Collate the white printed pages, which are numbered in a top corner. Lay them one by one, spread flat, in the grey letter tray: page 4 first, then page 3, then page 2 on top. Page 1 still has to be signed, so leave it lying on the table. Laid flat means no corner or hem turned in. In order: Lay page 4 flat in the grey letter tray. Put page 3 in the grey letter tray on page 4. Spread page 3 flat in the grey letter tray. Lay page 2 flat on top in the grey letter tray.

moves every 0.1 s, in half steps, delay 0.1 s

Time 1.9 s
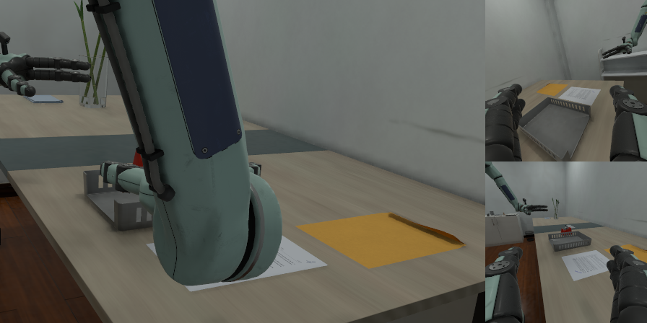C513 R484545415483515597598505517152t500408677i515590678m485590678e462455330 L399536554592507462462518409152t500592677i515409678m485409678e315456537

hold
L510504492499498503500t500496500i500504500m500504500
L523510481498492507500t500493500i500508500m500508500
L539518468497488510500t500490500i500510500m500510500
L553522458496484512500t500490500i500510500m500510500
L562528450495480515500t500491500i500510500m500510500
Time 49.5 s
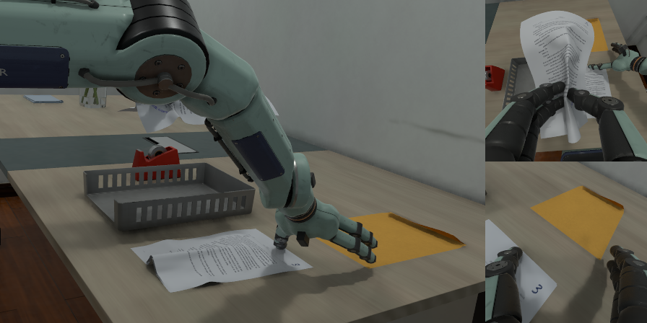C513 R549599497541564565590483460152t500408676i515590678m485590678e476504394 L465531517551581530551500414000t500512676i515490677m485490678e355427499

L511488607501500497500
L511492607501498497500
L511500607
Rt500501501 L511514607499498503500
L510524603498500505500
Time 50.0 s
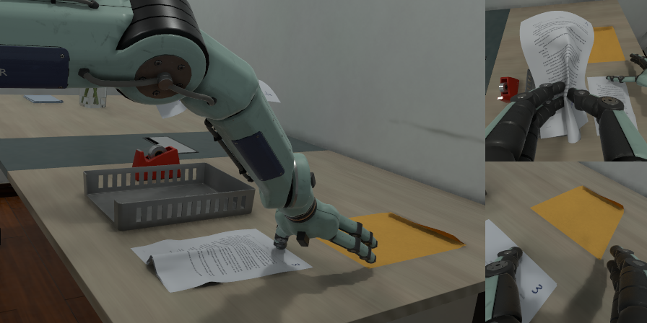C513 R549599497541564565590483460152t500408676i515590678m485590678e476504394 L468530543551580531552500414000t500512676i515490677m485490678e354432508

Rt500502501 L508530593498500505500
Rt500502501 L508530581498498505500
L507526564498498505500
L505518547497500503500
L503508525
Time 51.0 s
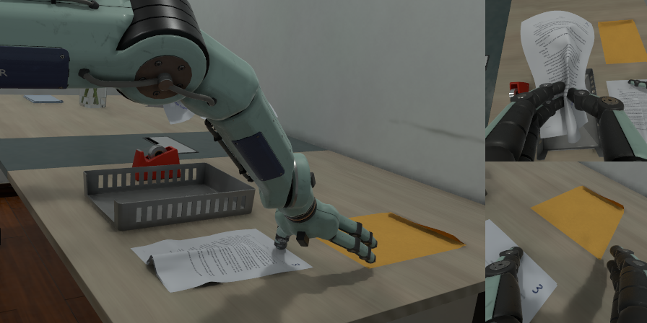C513 R549599497541564565590483460152t500409677i515590678m485590678e476504394 L470538566546584528552500415000t500512676i515490677m485490678e359447523

hold
hold
hold
hold
L491518493
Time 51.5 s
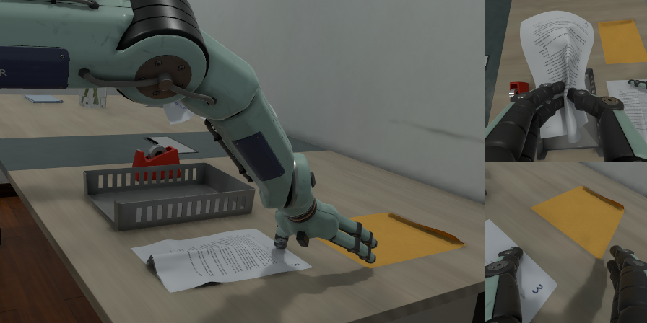C513 R549599497541564565590483460152t500409677i515590678m485590678e476504394 L470538566546584528552500415000t500512676i515490677m485490678e359447523

L479538485499500503500
Rt500502501 L471552479498500505500
L465558477497500508500
L465564475493500509500
Rt500502501 L465568477492500512500
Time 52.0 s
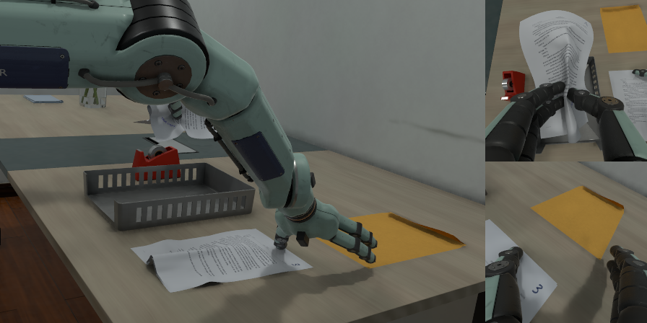C513 R549599497541564565590483460152t500409677i515590678m485590678e476504394 L463550562542587526552501415000t500512676i515490677m485490678e358447523

L467570481491500514500
L471570481491500516500
Rt500502501 L477570485489500517500
L483570489489500517500
L489568494489500517500
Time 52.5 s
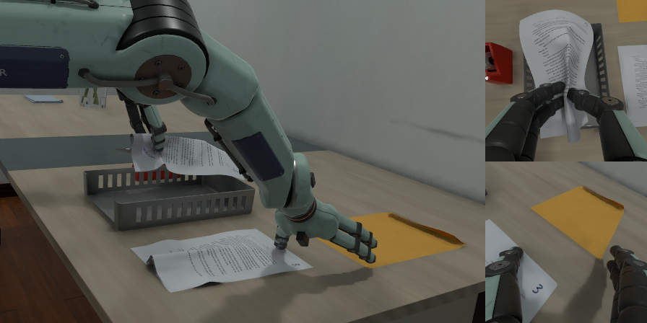C513 R549599497541564565590483460152t500409677i515590678m485590678e476504394 L455571556528594518552500415000t500512676i515490677m485490678e363456527

L494566496489500517500
L497562497489500517500
L494558496489500517500
L492554495491500516500
Rt500501500 L492550495491500514500
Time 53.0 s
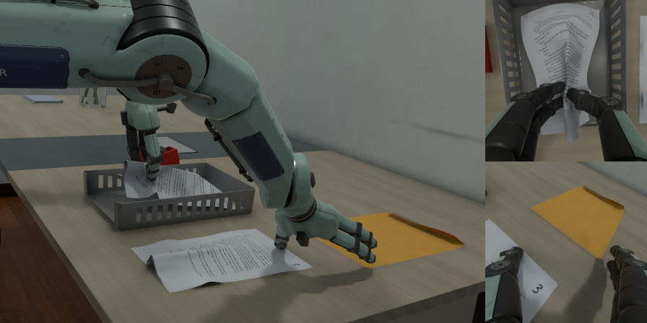C513 R549599497541564565590483460152t500409677i515590678m485590678e476504394 L452587555513599508552500415000t500512676i515490677m485490678e371470532

L491548493491500514500
L489546494491500514500
L489542494492500514500
L492536495494500513500e516544507
L495522498
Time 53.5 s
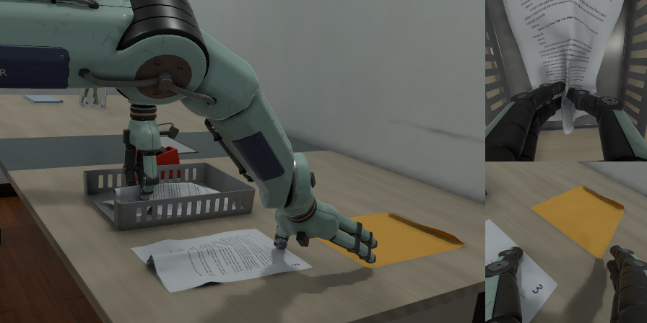C513 R549599497541564565590483460152t500409677i515590678m485590678e476504394 L450598553502600501552500415000t500512676i515490677m485490678e375480533

L498508501
Rt500502501 L500500500500500500500
Rt500502501
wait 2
Rt500502501 Li500499501
Lt500506500i500494501m500495500
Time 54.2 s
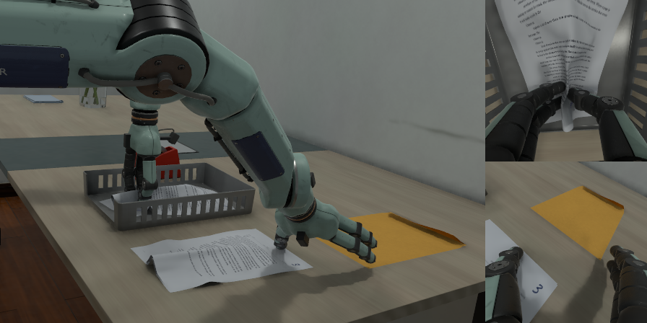C513 R549599497541564565590483460152t500409677i515590678m485590678e476504394 L449600553500600500552500415000t500512676i515490677m485490678e376484534

Lt500515501i500484501m500485501
Lt500521500i500479500m500479500
Li500483500m500482500
Rt500502501
hold
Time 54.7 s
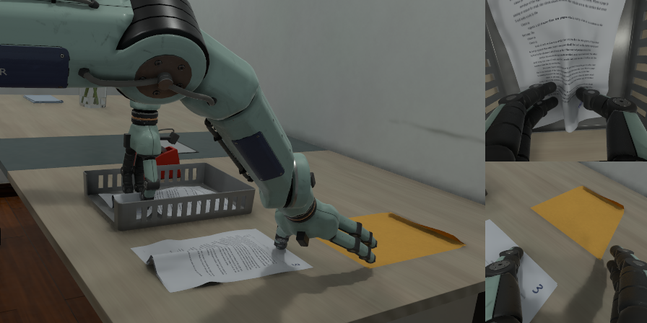C513 R549599497541564565590483460152t500409677i515590678m485590678e476504394 L449600553500600500552500415041t500532677i515469678m485469678e376484534

hold
Lt500501500
hold
Rt500501500
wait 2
Rt500501500 L503502497
L505504496503498501500
L503506497
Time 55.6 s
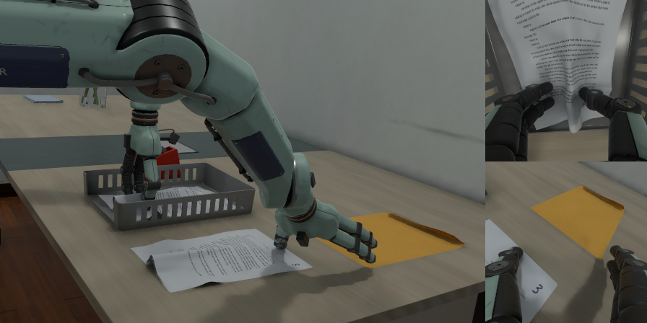C513 R549599497541564565590483460152t500409677i515590678m485590678e476504394 L449600553499600500552500415045t500535676i515467678m485467678e377484534

hold
Rt500502501
L500502500
Rt500503502 L500502500
hold
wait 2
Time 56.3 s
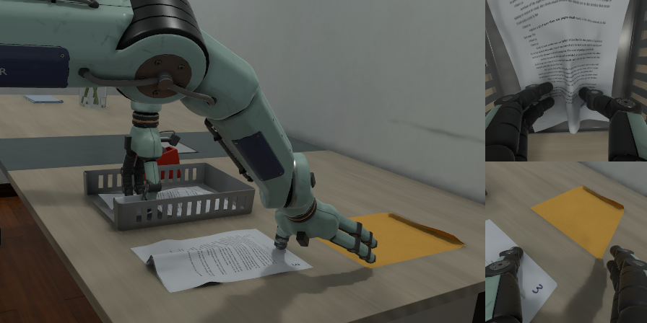C513 R549599497541564565590483460152t500410678i515590678m485590678e476504394 L450601552499600501553501415045t500535676i515467678m485467678e377484533

Lt500500501
Rt500502500 Lt500504501i500496500m500497500
Rt500501500 Lt500508501i500492500m500493500
Lt500510500
L500504500t500509500
Lt500507500
hold
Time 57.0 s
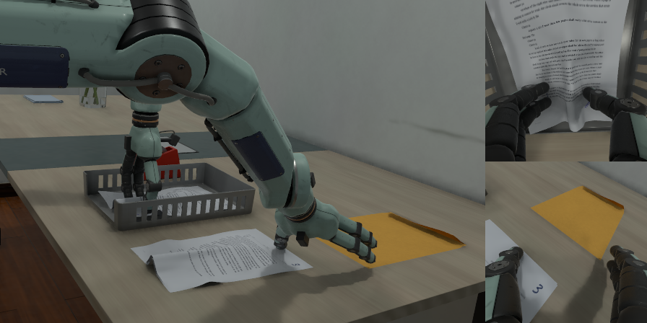C513 R549599497541564565590483460152t500409677i515590678m485590678e476504394 L450601552499600501553501415060t500543677i515460678m485460678e377484533

L502502499500500500500t500506500i500496500m500496500
Lt500509500i500493500m500493500
L500502500t500509500i500492500m500492500
Li500493500m500493500
L500502500i500494500
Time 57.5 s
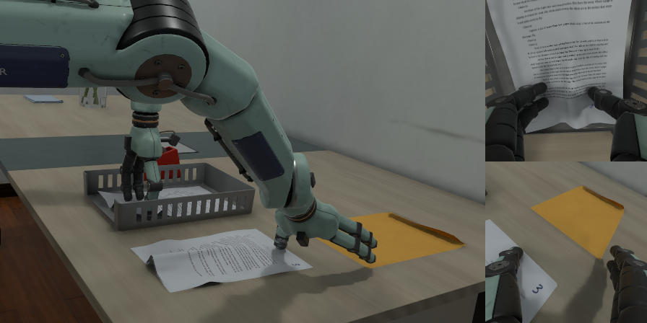C513 R549599497541564565590483460152t500409677i515590678m485590678e476504394 L450601552499600501553501415075t500552677i515455678m485455678e377484533

Lt500502499
Lt500506499i500491499m500492499
Lt500509499i500488499m500489499
L500502500i500488499m500489499
L500502500i500498500m500493500
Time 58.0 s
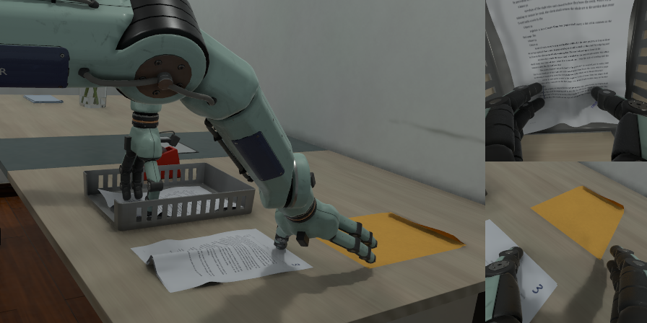C513 R549599497541564565590483460152t500409677i515590678m485590678e476504394 L450601552499600501553501415093t500559676i515443678m485445677e377484533

Lt500505500i500500501
Rt500502501 L500502500t500508501i500498501m500494501
L500504500t500509500i500496500m500492500
Lt500508500i500495500m500492500
Lt500506500i500494500m500496500
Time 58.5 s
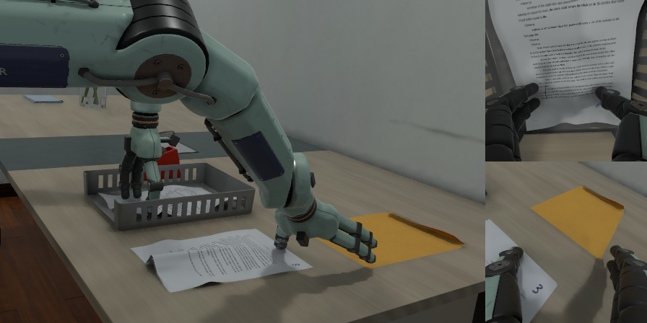C513 R549599497541564565590483460152t500409677i515590678m485590678e476504394 L450601552499600501553501415104t500565676i515441678m485437678e377484533

L502502499i500493500m500501500
Li500493500m500503500
Lt500502500i500495500
Rt500501500 Lt500501500
Lt500495500i500502500m500503500
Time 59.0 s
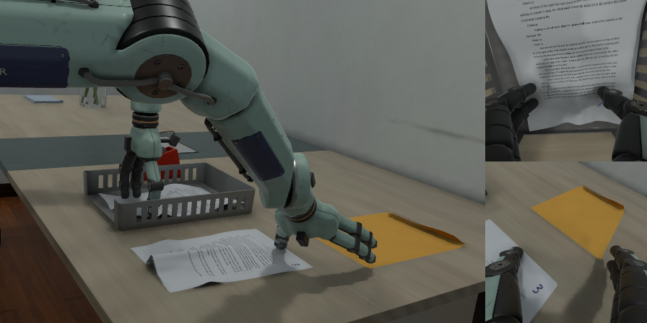C513 R549599497541564565590483460152t500409677i515590678m485590678e476504394 L450601552499600501553501415111t500569677i515435678m485436678e377484533

Lt500488500i500509500m500506500
Lt500481500i500514500m500511500
Lt500481500i500514500m500512501
Rt500502501 Lt500489500i500509500m500507500
Lt500496500i500504500
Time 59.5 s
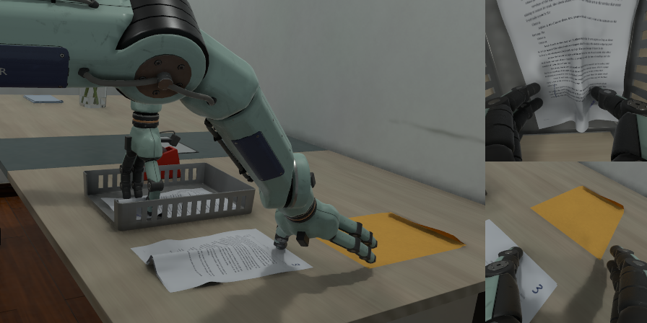C513 R549599497541564565590483460152t500409677i515590678m485590678e476504394 L450601552500600501553501415085t500554677i515446678m485446678e377484533

L498504501m500502500
Lt500496500i500505500m500505500
Rt500502501 Lt500497500m500504500
Lt500498500
Rt500503501 Lt500498500m500502500
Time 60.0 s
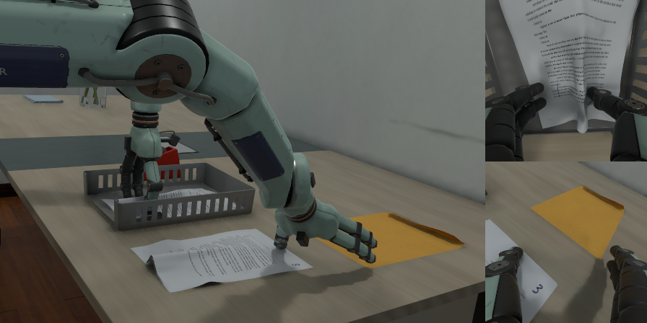C513 R549599497541564565590483460152t500409677i515590678m485590678e476504394 L450601552500600501553501415075t500549677i515451678m485452678e377484533

hold
L500502500t500499500
Rt500502501 L500490500
L500474500
L499456498
L497444493t500498500i500502500m500502500
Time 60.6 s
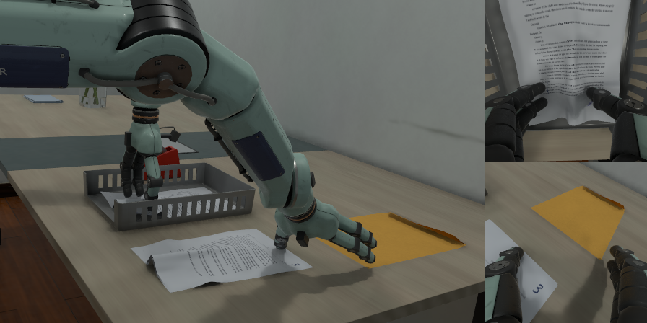C513 R549599497541564565590483460152t500409677i515590678m485590678e476504394 L450596552500600501553501415072t500548677i515453678m485453678e376481533

L492442479t500495500i500505500m500505500
L490448468t500492500i500508500m500508500
L490458468t500495500i500505500m500505500
L493470475t500495500i500505500m500505500
L495484487t500499500i500501500m500501500
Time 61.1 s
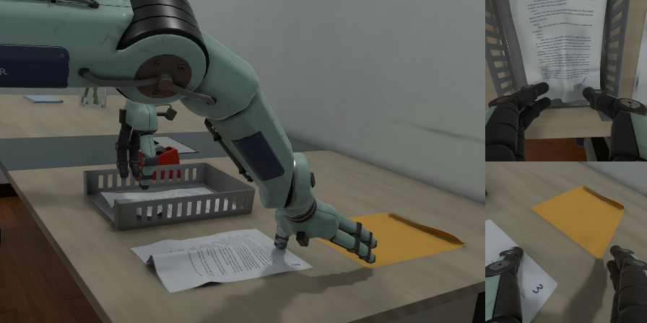C513 R549599497541564565590483460152t500409677i515590678m485590678e476504394 L447584546500600501553501415059t500541677i515460678m485460678e373470531

Lt500492499i500506499m500506499
Lt500499500i500502500m500501500
L500502500t500497500i500502500m500502500
L501500497502502499500t500494498i500505499m500505499
R507506502 L502492489504502494500t500497499i500502499m500502499
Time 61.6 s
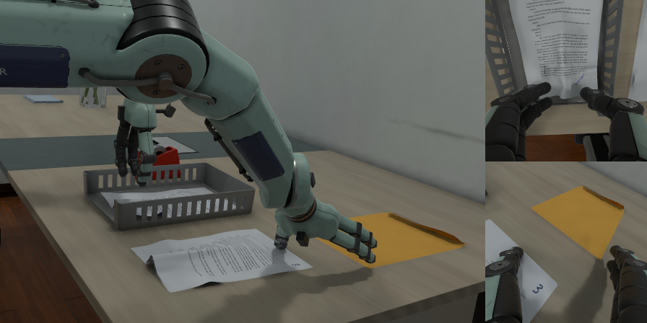C513 R549599497541564565590483460152t500409677i515590678m485590678e476504394 L447583545499600501553501415051t500537676i515464678m485463678e372468530

R508506503 L507482478508500486500t500506500i500495500m500495500
R510506505t500502501 L509472469512498480500t500513501i500489501m500489501
R516504507 L511468462514500475500t500512501i500489501m500490501
R518504508 L512468453515502473500
R518504508 L514468447517502472500i500497500
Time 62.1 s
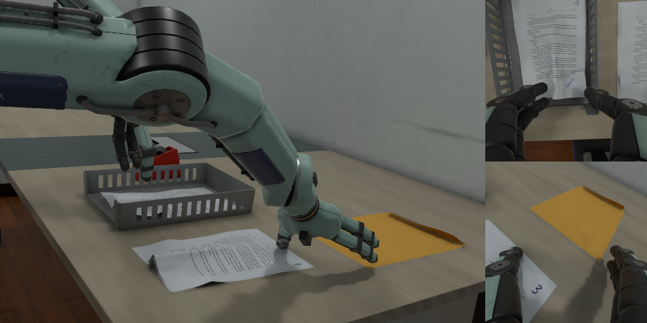C513 R550599498541564565590483460152t500409677i515590678m485590678e477510390 L450577538516598511553501415067t500545676i515456678m485456678e367458527

R518504508t500502501 L518476446516502475500
R516504507t500501500 L522488446514504480500
R513504506 L525498448511506483500
R510506505 L523500448511508485500e536474443
R513504506 L523502448512508487500e535484452
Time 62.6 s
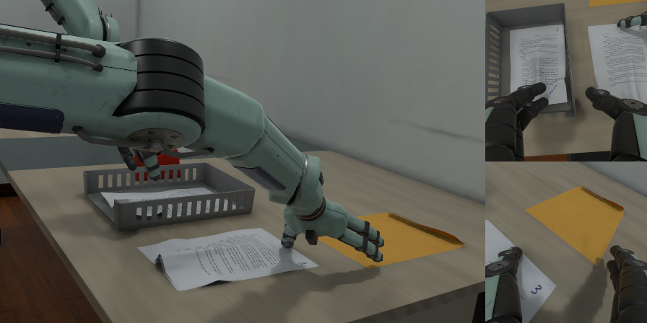C513 R553599500541564565590483460152t500407676i515590678m485590678e477517389 L455572523536591522550501413070t500547676i515454678m485455678e369445514

R513504506 L526504445512508487500e525504482
R510504505 L527508447510506487500e516520509
R508504505t500503501 L533510440513508484500e526532511
R508504505 L547516426517510483500e550538491
R510506503t500504502 L554524419516510481500e569544478
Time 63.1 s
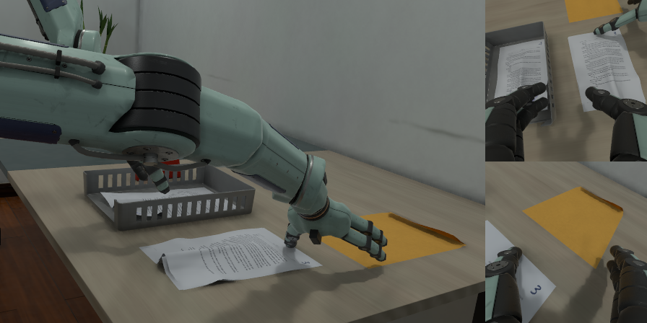C513 R555599501541564565590483460152t500408676i515590678m485590678e477521390 L465575506550581530542507410070t500547676i515454678m485455678e380448508

R508504503 L554532430515508483500e570550475
R505504502 L546532448512508487500
Rt500505502 L535528463509506490500
L523518476506502493500
L511508489
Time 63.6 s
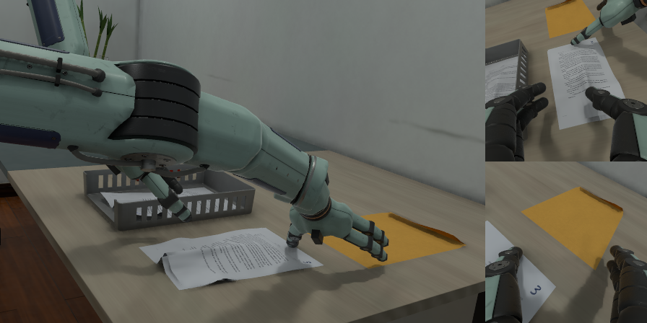C513 R556599501541564565590483460152t500408677i515590678m485590678e476522391 L476582493560572534538512408070t500547676i515454678m485455678e394459503

hold
hold
hold
R504500500 L506516504
R504494500 L514532508
